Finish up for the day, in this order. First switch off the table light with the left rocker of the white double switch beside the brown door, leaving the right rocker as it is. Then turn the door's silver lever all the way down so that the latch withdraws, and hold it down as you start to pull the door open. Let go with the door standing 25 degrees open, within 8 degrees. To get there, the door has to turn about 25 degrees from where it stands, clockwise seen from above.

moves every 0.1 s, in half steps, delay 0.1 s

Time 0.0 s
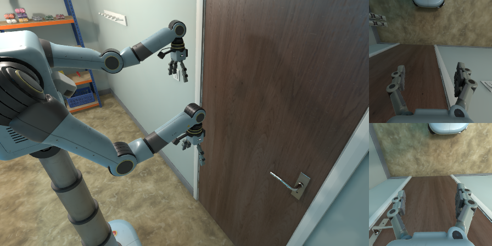C535 R509661414500600500445500584104e443622372 L491599490500600500446500584104e420569468

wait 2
R500506500e500506500 L500506500e500506500
R498514501e500514500 L500514500e500512500
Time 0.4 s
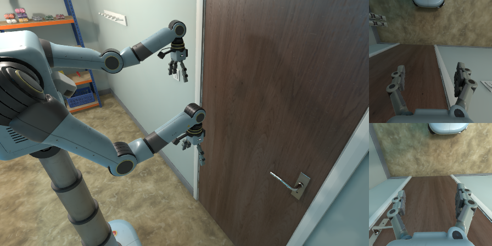C535 R509661414500600500445500584104e443622372 L491599490500600500446500584104e420569468

R497522499e500522500 L500522500e500522500
R499526498e500528500 L500526500e500528500
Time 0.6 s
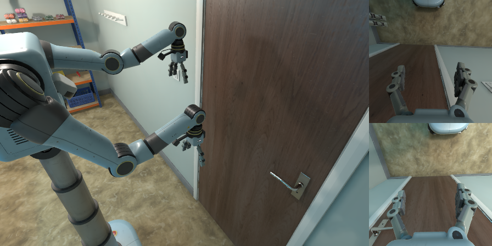C535 R509663414500600500445500584104e443623372 L491601490500600500446500584104e420570468

R499532498e500536500 L497532499e500534500
R500538500e500540500 L497538499e500540500
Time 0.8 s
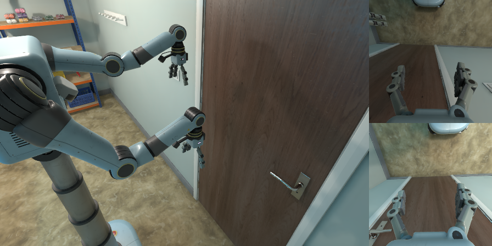C535 R509666414500600500445500584104e443626372 L492605490500600500446500584104e420572468

R498544501e500542500 L500544500e500544500
R498550501e498544501 L500550500e500546500
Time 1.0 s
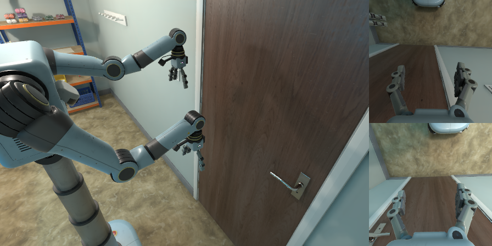C535 R509671414500600500445500584104e443630372 L491609490499600500446500584104e420577468

R498550501e497544499 L500550500e499548498
R499548498e499544498 L499548498e500546500
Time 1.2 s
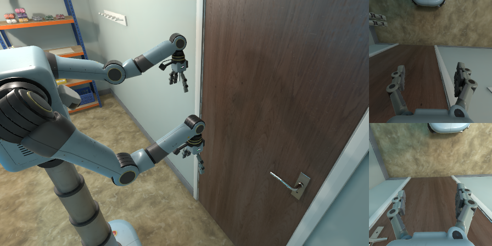C535 R509677414500600500445500584104e443637372 L492616491499600500446500584104e420584468

R499542498e500544500 L499542498e500544500
R499540498e500544500 L497540499e500544500
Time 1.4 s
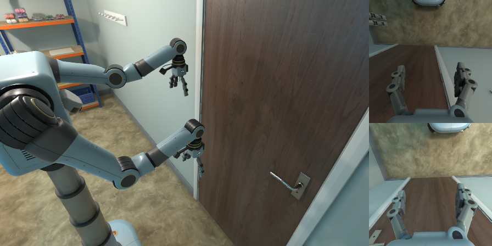C535 R509681414500600500445500584104e443639372 L492619490500600500446500584104e420586468

R500540500e500544500 L498540501e500542500
R500542500e500544500 L500542500e500542500
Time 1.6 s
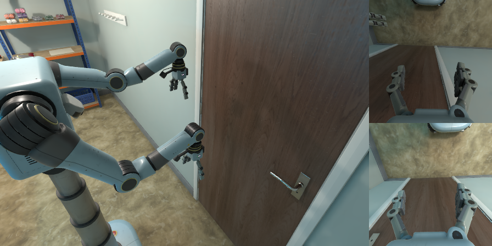C535 R509686414500600500445500584104e443646371 L491625490499600500446500584104e420593468

R498544501e500544500 L500544500e500544500
R498544501e500544500 L500546500e500544500
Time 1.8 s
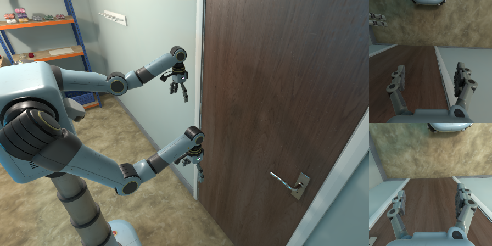C535 R509690414500600500445500584104e443648371 L492628491500600500446500584104e420595468

R500542500e500544500 L500544500e500544500
R499542498e500544500 L498544501e500544500
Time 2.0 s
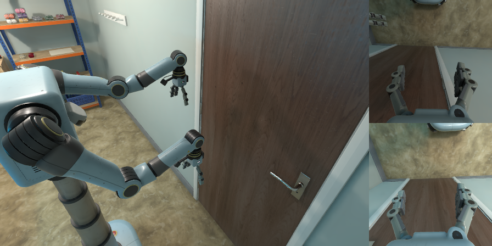C535 R509695414500600500445500584104e443652372 L492633491499600500446500584104e420600468

R499542498e500544500 L497544499e500544500
R497542499e500542500 L499544498e500544500
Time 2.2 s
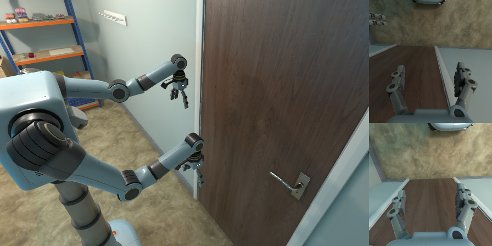C535 R509699414500600500445500584104e443657371 L492638491499600500446500584104e420605468

R500540500e500542500 L499542498e501540502
R500536500e501542502 L500538500e501538502
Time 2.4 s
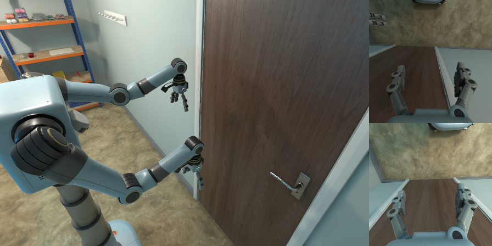C535 R509703414500600500445500584104e443661371 L492642490499600500446500584104e420609468

R500540500e500544500 L498544501498500501500e501542502
R498542501e500544500 L498546501e501544502
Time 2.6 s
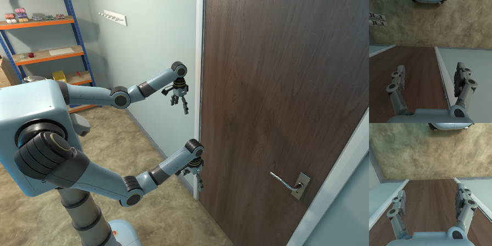C535 R509707414500600500445500584104e443666371 L492647491499600500446500584104e420614468

R498544501e500544500 L498548501e501544502
R500540500e500544500 L500544500e502542499
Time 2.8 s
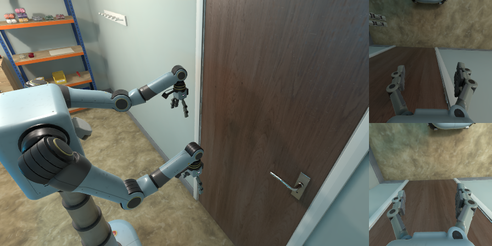C535 R509712414500600500445500584104e443670372 L492652491499600499446500584104e420618469

R499540498e500544500 L499544498501500502500e502544499
R499540498e500544500 L499544498e502544499
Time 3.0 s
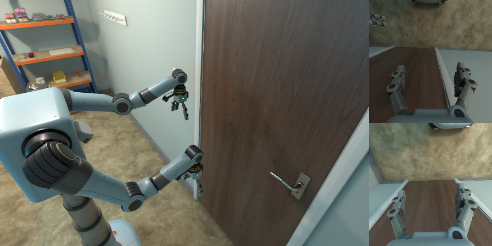C535 R509716414500600500445500584104e443675372 L492657491499600499446500584104e420623469

R499540498e500544500 L500546500e503544501
R500542500e500544500 L500550500498500501500e501546502
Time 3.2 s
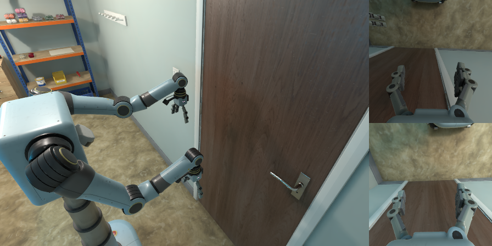C535 R509722414500600500445500584104e443682371 L492662491498600499446500584104e421630468

R498542501e501544502 L500550500e501546502
R498542501e501544502 L500548500e501546502
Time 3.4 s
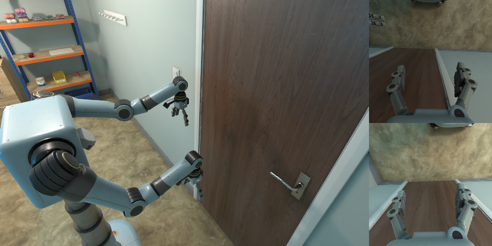C535 R509725414500600500445500584104e443684371 L492667491498600498446500584104e421632469

R499542498e500544500 L500550500e503546501
R499540498e500544500 L497548499499500503500e503546501
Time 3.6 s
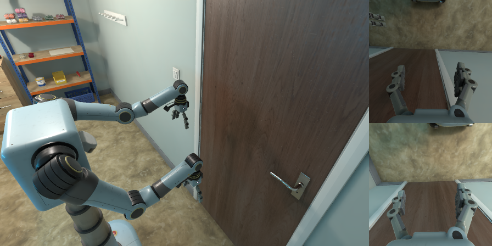C535 R509730414500600500445500584104e443688372 L492672491498600498446500584104e421637469

R500540500e501544502 L499550498e503546501
R498542501e501544502 L500550500e503546501
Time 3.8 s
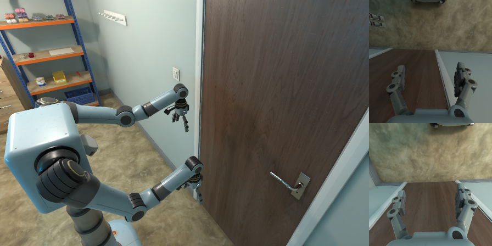C535 R509734414500600500445500584104e443693371 L492677491497600498446500584104e421642469

R500542500e501544502 L500552500e501548502
R500540500e500544500 L498550501498500501500e502546504
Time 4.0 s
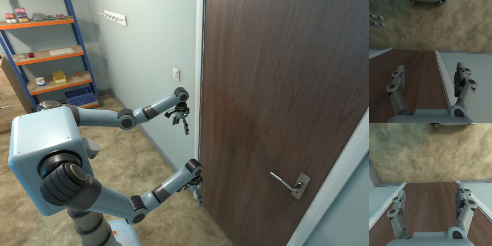C535 R509738414500600500445500584104e443698372 L492682491496600498446500584104e421646469

R500538500e503544501 L500550500e504544503
R498540501e501544502 L500550500499500503500e504544503
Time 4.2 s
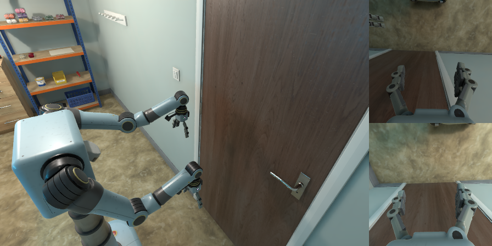C535 R509743414500600500445500584104e443702372 L492688491496600497446500584104e421651469

R500542500e500546500 L500554500499500503500e503548501
R499542498e502546499 L500556500e504550503
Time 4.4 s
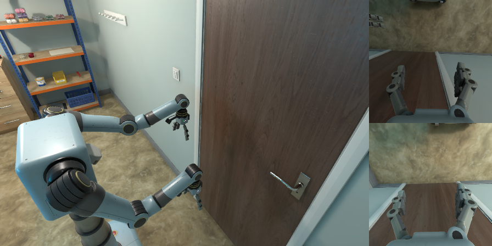C535 R509747414500600500445500584104e443707372 L492693491495600497446500584104e422656469

R499542498e502546499 L500558500499500503500e503552501
R500542500e501546502 L498556501499500503500e504550503
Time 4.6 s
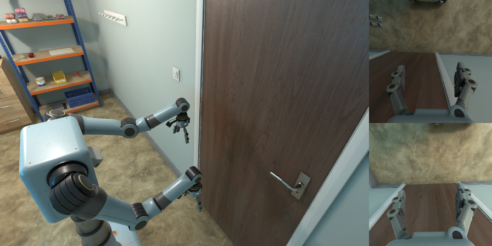C535 R509751414500600500445500584104e443711372 L492699491494600496446500584104e422661470

R500538500e503546501 L499552498e504550503
R500530500e504544503 L500544500498500501500e504548503
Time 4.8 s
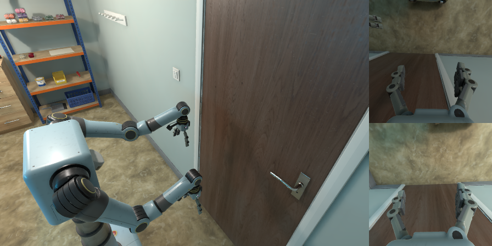C535 R509756414500600500445500584104e443716372 L492705491493600496446500584104e422666470

R498524501e504540503 L499536498e504542503
R500518500e503528501 L498526501498500501500e504528503
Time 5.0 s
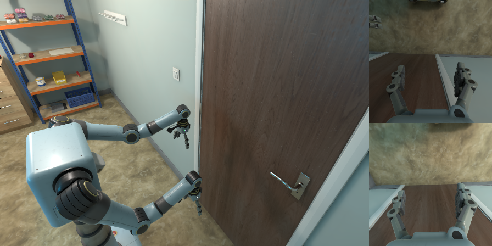C535 R509759414500600500445500584104e443721372 L492710491493600495446500584104e423671470

R500510500e501516502 L498516501e503516501
hold
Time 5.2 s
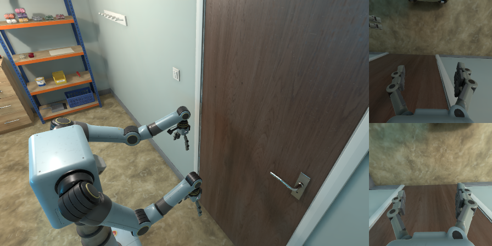C535 R509761414501600500445500584104e444724372 L492712491493600495446500584104e423675470

hold
L499502498
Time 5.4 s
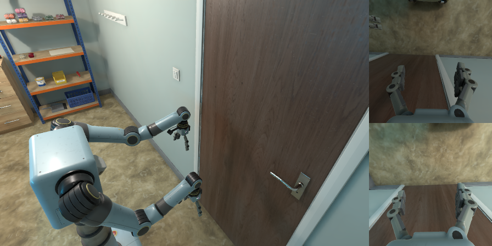C535 R509761414501600500445500584104e444725372 L492712491493600495446500584104e423676470

hold
hold
